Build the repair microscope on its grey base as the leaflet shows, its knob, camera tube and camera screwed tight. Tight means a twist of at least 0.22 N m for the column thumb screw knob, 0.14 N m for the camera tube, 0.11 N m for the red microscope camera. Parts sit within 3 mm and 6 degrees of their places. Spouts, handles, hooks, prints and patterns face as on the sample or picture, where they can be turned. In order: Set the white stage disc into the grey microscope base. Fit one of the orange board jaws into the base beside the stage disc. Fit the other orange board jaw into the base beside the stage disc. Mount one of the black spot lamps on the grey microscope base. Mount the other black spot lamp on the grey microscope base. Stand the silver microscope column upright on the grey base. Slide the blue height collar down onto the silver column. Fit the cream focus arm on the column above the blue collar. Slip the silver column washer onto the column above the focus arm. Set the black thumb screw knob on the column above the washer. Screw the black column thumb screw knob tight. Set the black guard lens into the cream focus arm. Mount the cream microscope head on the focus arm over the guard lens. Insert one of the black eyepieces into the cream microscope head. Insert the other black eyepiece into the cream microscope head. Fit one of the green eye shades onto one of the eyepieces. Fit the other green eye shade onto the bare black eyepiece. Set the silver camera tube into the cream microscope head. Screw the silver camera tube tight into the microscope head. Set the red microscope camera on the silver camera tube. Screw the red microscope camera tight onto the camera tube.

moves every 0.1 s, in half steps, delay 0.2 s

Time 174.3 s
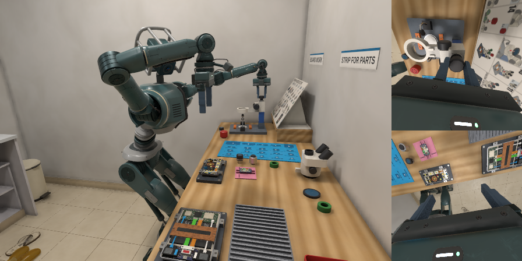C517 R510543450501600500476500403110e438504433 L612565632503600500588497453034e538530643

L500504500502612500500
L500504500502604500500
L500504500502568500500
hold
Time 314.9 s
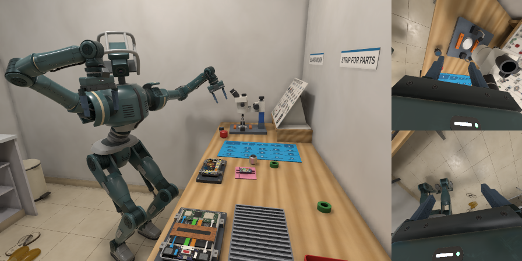C517 R415543455501600500443500418110e341504465 L546572642536593493593464497059e472559682

L492594461502484530500
L492590461502486530500
L492584463504486528500
L496564472502488520500
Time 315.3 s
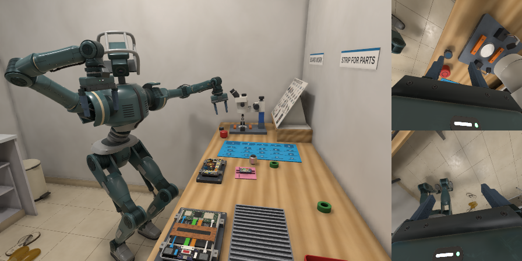C517 R415543455501600500443500418110e341504465 L544591633515599498599485508059e477555679

L498540482500492512500
L498520490
L499510494501500504500
L500506498
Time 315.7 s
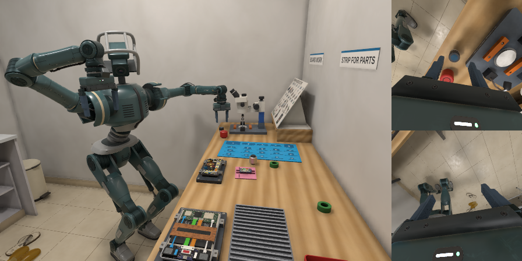C517 R415543455501600500443500418110e341504465 L544603628501600500599499515059e484551675

hold
L500502500
hold
hold
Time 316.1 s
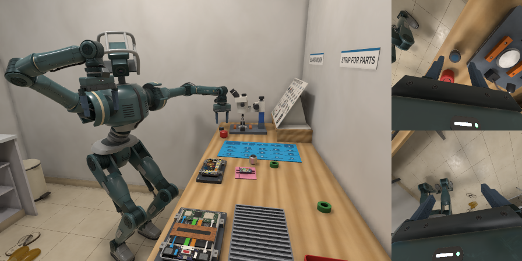C517 R415543455501600500443500418110e341504465 L543605627500600500599500515059e485551674

hold
L495518497
L493538495500498498500
L495548497
L498544498
L500536500
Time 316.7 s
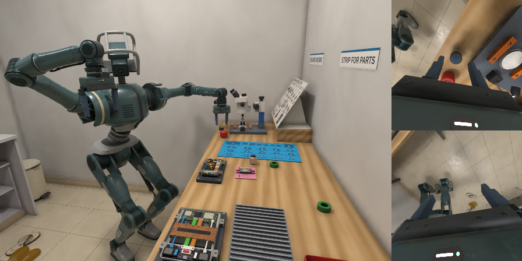C517 R415543455501600500443500418110e341504465 L543608626500600500599500515059e485551674

L500528500
L502514500
hold
L500500500
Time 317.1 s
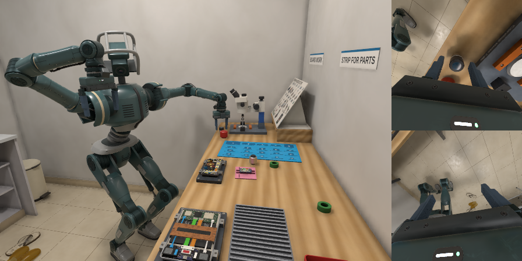C517 R415543455501600500443500418110e341504465 L542616626501600500599499516059e485552674

hold
L500500500500500500460
L500500500500500500460
L500500500500500500460
L500500500500500500460
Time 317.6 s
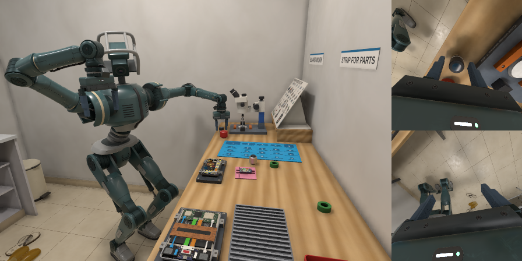C517 R415543455501600500443500418110e341504465 L543617626501600500599499516051e485552674

L500500500500500500462
hold
hold
hold
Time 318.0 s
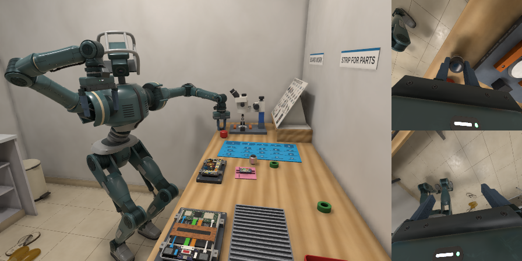C517 R415543455501600500443500418110e341504465 L543617626501600500599499515032e485552674

L500482500
L500460500
L502436500500502498500
L502420500499504494500
L504406497498506488500
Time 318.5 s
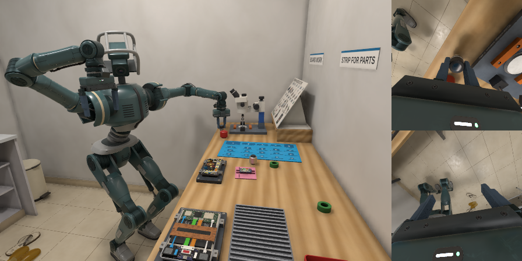C517 R415543455501600500443500418110e341504465 L543612626501600500599499515032e485552674

L504398497498508482500
L504396499498510482500
L506396499498512482500
L506396499498510480500
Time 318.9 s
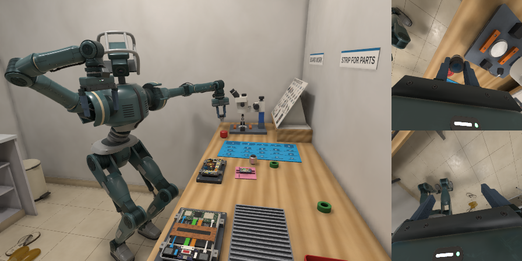C517 R415543455501600500443500418110e341504465 L543591626511599498599489511032e482551676

L506394499498510480500
L506394499498510480500
L508396500500510480500
L511396506500510480500
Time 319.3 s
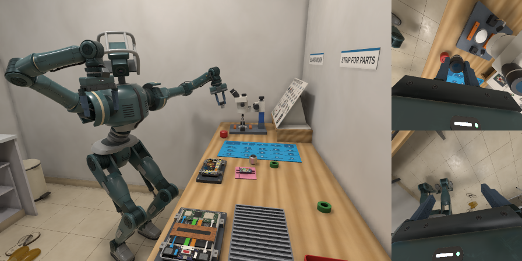C517 R415543455501600500443500418110e341504465 L544569626525597495597475503032e482550676

L515398511500510480500
L522406528500510480500
L535420548502510479500
L547448568502510479500
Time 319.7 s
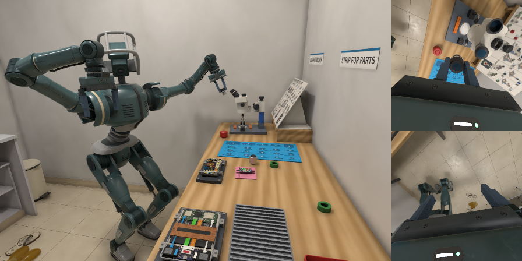C517 R415543455501600500443500418110e341504465 L547547628539592493592461496032e485546673

L553476579502508479500
L556506582502508479500
L550524575502508479500
L533532548501506484500e474534522
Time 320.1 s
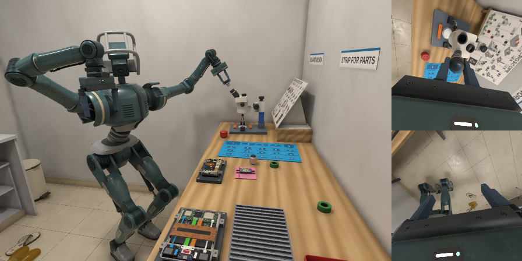C517 R415543455501600500443500418110e341504465 L556538642551586490585448490032e485545674

Re500504500 L514532519502504489500e482532514
L504524501
L502512500499502496500
L498508500500500498500
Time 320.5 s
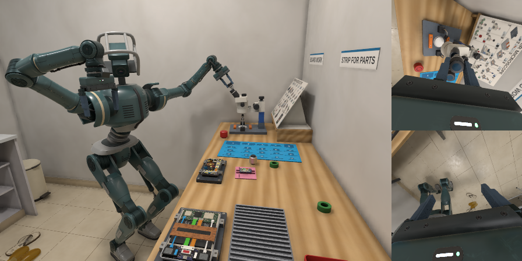C517 R415543455501600500443500418110e341505465 L562544651559580489579440485032e480552678

hold
L500500500
hold
hold
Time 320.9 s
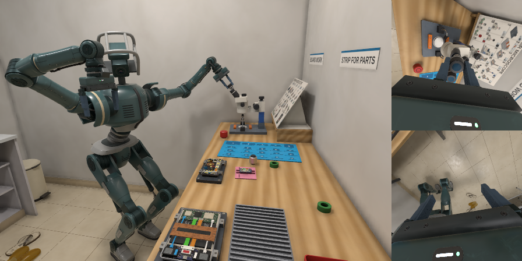C517 R415543455501600500443500418110e341505465 L562546651560579489578439485032e479554678

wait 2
L502508491
L505516487
L504514491
L504506497
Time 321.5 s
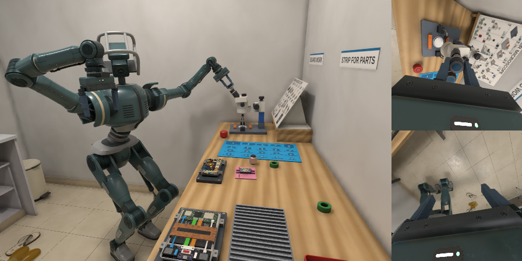C517 R415543455501600500443500418110e341505465 L562546651560579489578439485032e479554678

L502504500
L504506499
L506506499
L506506499
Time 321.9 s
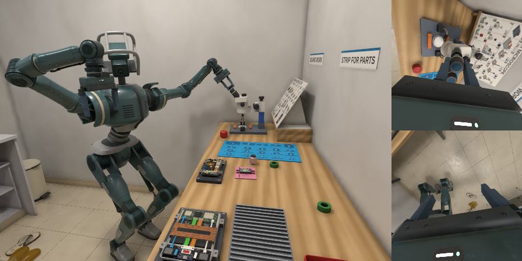C517 R415543455501600500443500418110e341505465 L563548649560579489578439485032e479554679

L506506499
L504506499
hold
hold
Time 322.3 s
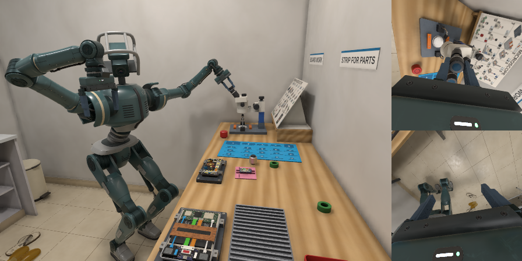C517 R415543455501600500443500418110e341505465 L565550649560579489578439485032e479554679

L500500500
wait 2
L504504499
L506506499
L506508499
L506508499
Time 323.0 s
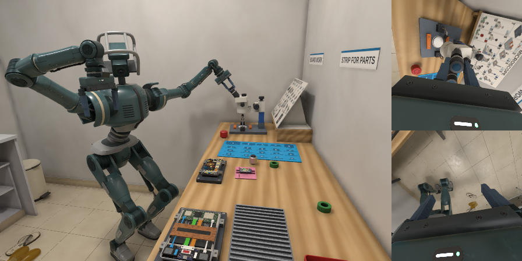C517 R415543455501600500443500418110e341505465 L565551649560579489578439485032e478554679

L508508498
L506508499
L504504499
L502502500500500500511
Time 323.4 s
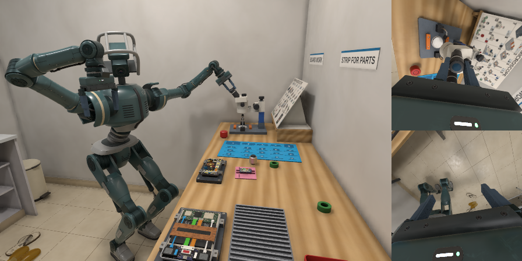C517 R415543455501600500443500418110e341505465 L567552649560579489578439485032e479554679

L500500500
hold
hold
hold
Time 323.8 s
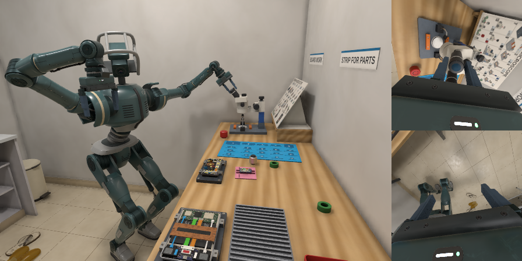C517 R415543455501600500443500418110e341505465 L567553649560580489578439485043e479554679

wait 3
L490486502
L480470504
L475448505
L477432505
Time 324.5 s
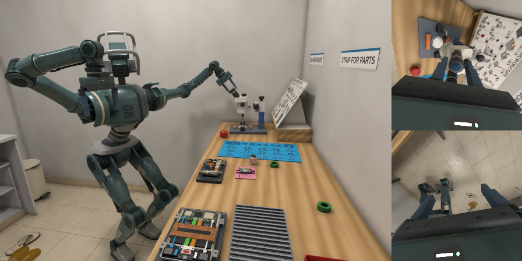C517 R415543455501600500443500418110e341505465 L566552649560579489578439485043e479554679

L486422501
L494420499
L500434500
L500454500
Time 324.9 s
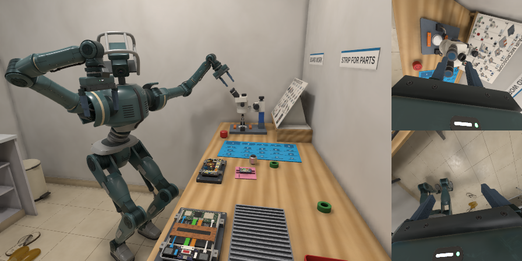C517 R415543455501600500443500418110e341505465 L562539650560579489578439485043e481550677

L500476500
hold
hold
hold
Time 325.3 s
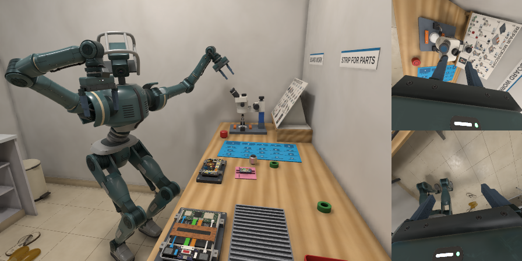C517 R415543455501600500443500418110e341505465 L561528650560579489578439485043e485544673

B504499496
B514496484
B528491467
B542486452
B551483441
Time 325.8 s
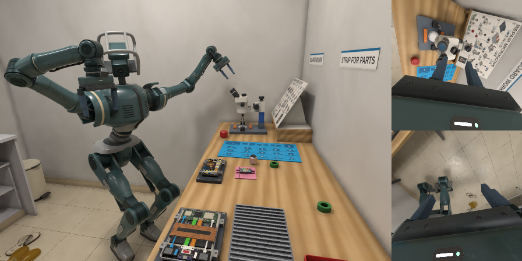C517 R414543453501600500442500419110e341505465 L564528646560579488578439484043e488544670

B556481435
B556480434
B552482439
B543486449
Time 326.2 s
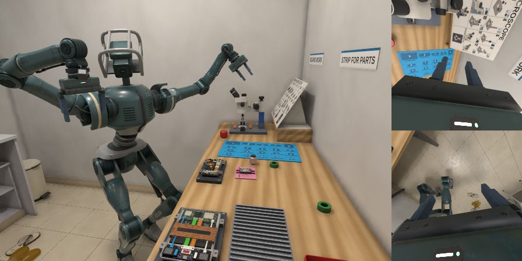C517 R407543434501600500429500429110e336505457 L586528599557579479574439472043e515544636

B531490464
B516495481
hold
hold
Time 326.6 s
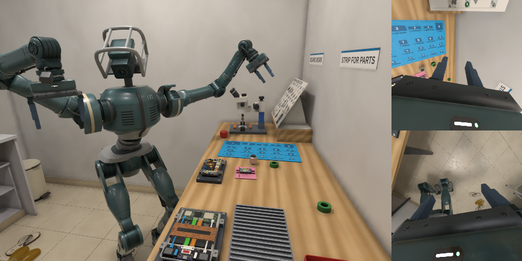C517 R397544417501600500419501441110e331505451 L599528553553580471569440460043e535544600

L501500504
hold
hold
hold
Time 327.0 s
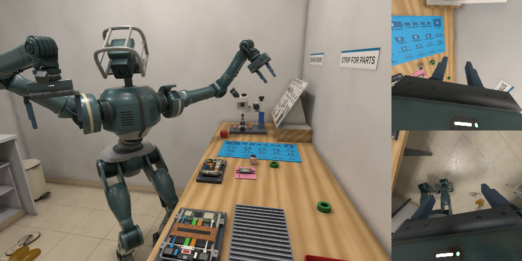C517 R396543417501600500419500442110e330505451 L599528551553579470569439460043e535544599

L497518486503500504524
L494540471506502507500
L491564455509502512500
L488578443509502514500
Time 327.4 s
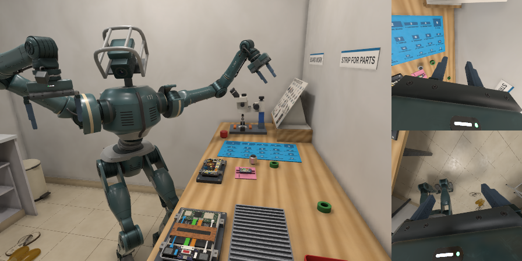C517 R396543416501600500419500442110e330505451 L599529550552580470569440460048e535544598

L487586437512502516500
L487586435512504516500
L487586435512504516500
L487586435510504516500
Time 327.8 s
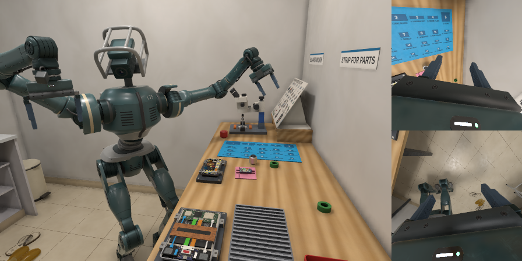C517 R396543416501600500419500442110e330505451 L597545539544587475574450455067e536545597

L487586437510502516500
L487586437510502518500
L487584437512504516500e516488458
L487584437512504516500
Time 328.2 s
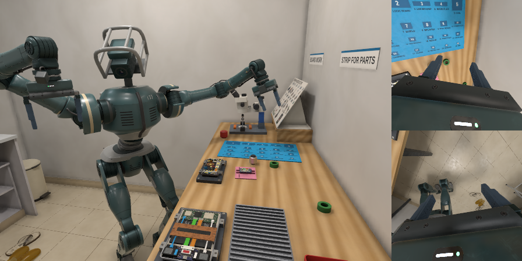C517 R396543416501600500419500442110e330505451 L594563525532593482578463450067e539544592

L487584437510504516500
L487586437510502516500
L487584437510502516500
L487582435510504516500
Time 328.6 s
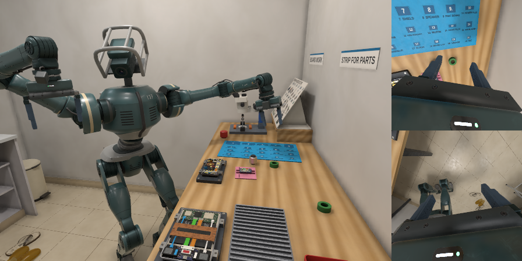C517 R396543416501600500419500442110e330504451 L592581512520597489580478445067e543542581

L487582437510504516500
L488578441510504516500
L491560455507502513500
L493538469504502507500
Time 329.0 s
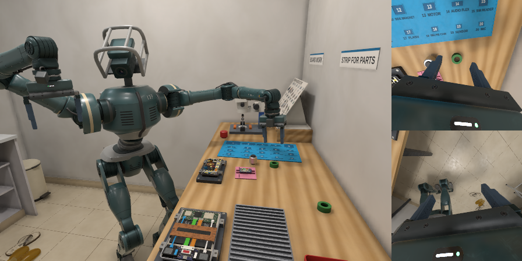C517 R396543416501600500419500442110e330504451 L589599498507600496581492442067e546545565

L497520484
L498510492
L499504496500500500500
L500502498
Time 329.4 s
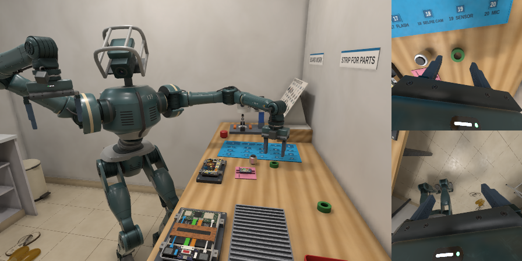C517 R396543416501600500419500442110e330504451 L588609491500600500581500441067e546548554

hold
hold
hold
hold
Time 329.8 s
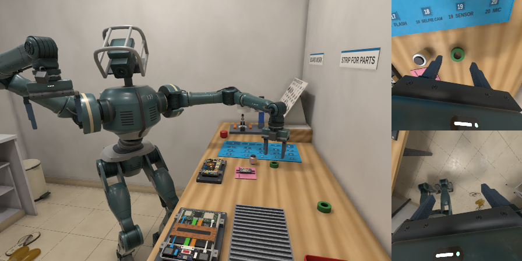C517 R396543416501600500419500442110e330504451 L588610490500600500581500441067e546548553

hold
L500498502
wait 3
L502520502e500502498
L505540503e499506496
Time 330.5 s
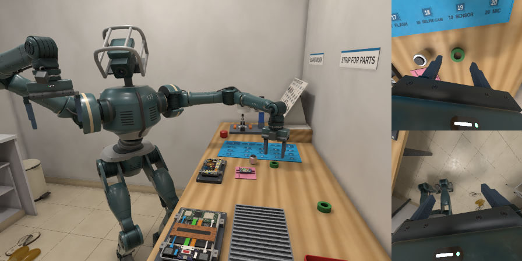C517 R396543416501600500419500442110e330504451 L588609491500600500581500441067e546548554

L505550503
L502546502
L500538500
L500528500
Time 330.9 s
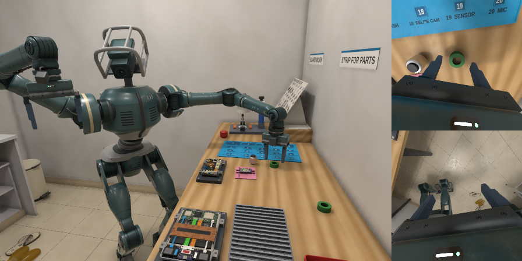C517 R396543416501600500419500442110e330505451 L588617491500600500581500441067e546550553

L500516500
hold
hold
hold
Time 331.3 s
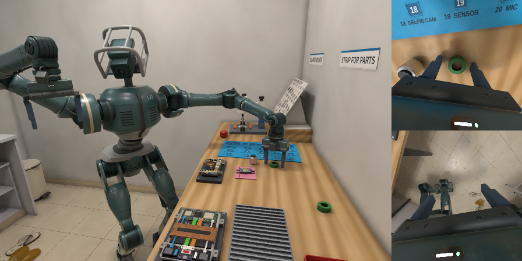C517 R396543416501600500419500442110e330505451 L588622491500600500581500441067e546552552

L500498500500500500460
L500498500500500500460
L500500500500500500460
L500500500500500500460
L500500500500500500460
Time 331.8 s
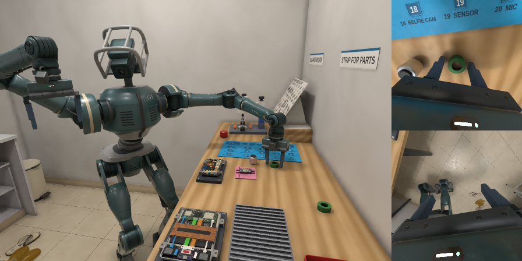C517 R396543416501600500419500442110e330505451 L588622491500600500581500441051e546552552

L500500500500500500461
hold
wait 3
L500482500
L500462500
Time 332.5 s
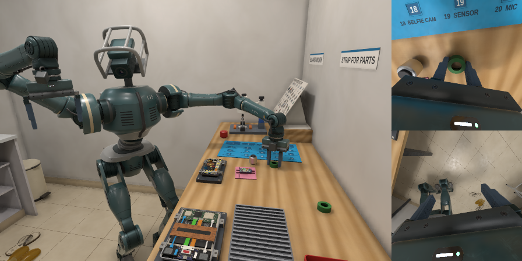C517 R396543416501600500419500442110e330505451 L588622491500600500581500441039e546552552

L500450498
L500454500
L500472500
hold
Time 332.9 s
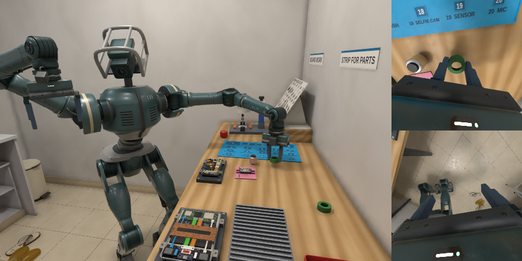C517 R396543416501600500419500442110e330505451 L588614491500600499581499441039e546550553

L500500500
hold
B499500501
B492502509
B480504525
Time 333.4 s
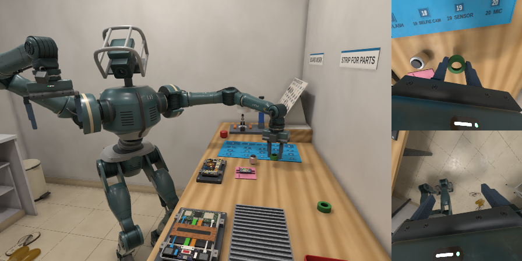C517 R396543416501600500419500442110e330505451 L588612491500600500581500441039e546548553

B466507542
B454509556
B447510565
B444509569
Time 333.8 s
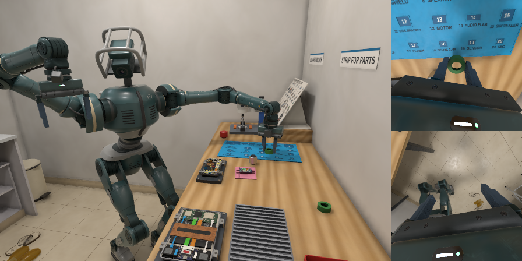C517 R402543424501600500424500435110e333505452 L587612515500600500585500448039e542548568

B447509566
B453508558
B464507545
B477505529
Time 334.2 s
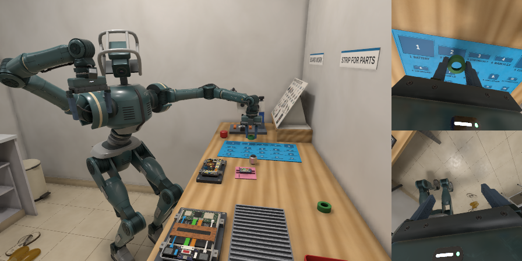C517 R413543444501600500438500421110e340505458 L577612570500600499594499466039e522548613

hold
hold
hold
hold
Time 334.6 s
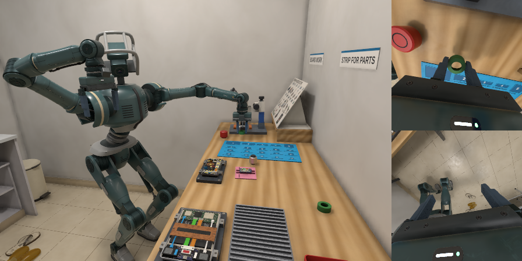C517 R416543452501600500444500417110e342505462 L571612589500600499596499472039e510548633

hold
hold
hold
L500478500499500496500
L502452500498498492500
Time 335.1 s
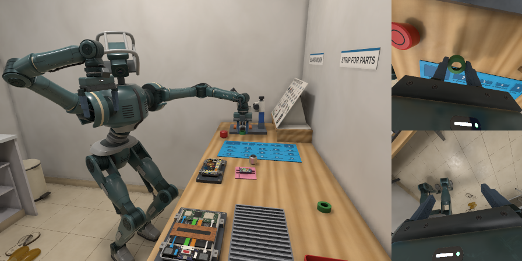C517 R416543452501600500444500417110e342505461 L571612588500600500596500472039e510548632

L502422500498498490500
L504404499498498488500
L504394499497498484500
L504394499497498484500
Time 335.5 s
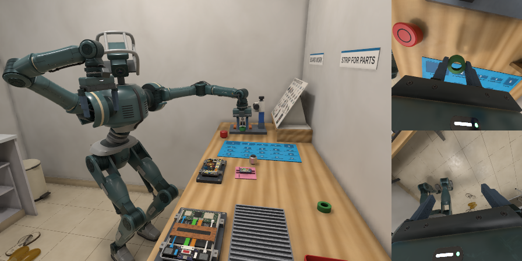C517 R416543452501600500444500417110e342505462 L571603588505600499596495473039e509545635

L504394499497498484500
L506394499497498484500
L504394499497498484500
L504392499497498486500e491460496
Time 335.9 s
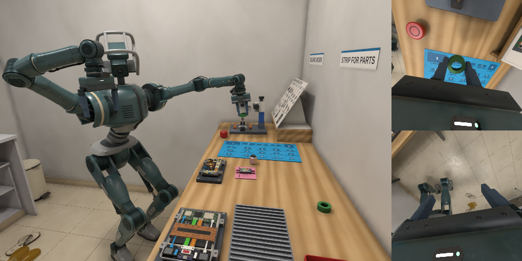C517 R416543452501600500444500417110e342505462 L572581588516599497595483475039e507538638

L503394504497496486500e489458496
L500394510497496484500e486460503
L493402526497498484500
L487410544497498484500
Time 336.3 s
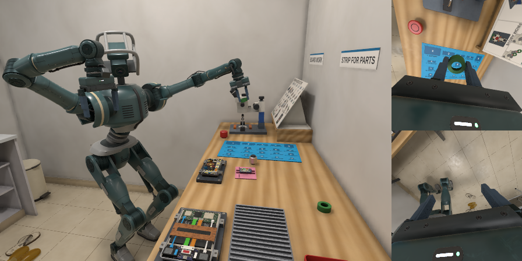C517 R416543452501600500444500417110e342505462 L573558588527596495593473477039e505530638

L479436568497498484500
L473458585497498484500
L469480596497498484500
L466490599497498484500
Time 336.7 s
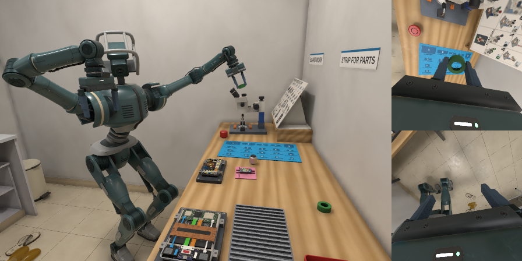C517 R416543452501600500444500417110e342504461 L570539597538592493590461480039e501526645

L466498599495498485500
L465504597495498487500
L468514592497496486500
L471524584497498486500
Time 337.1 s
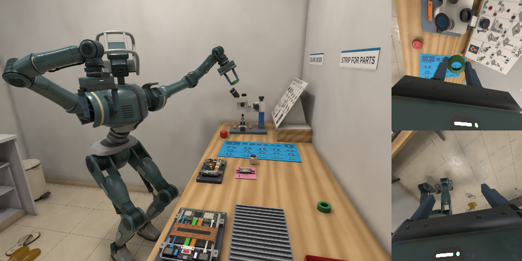C517 R416543452501600500444500417110e342505461 L563536618549586491585450482038e492535662

L483530555498498488500
L493532524
L499526504500500498500
L500516500500500498500
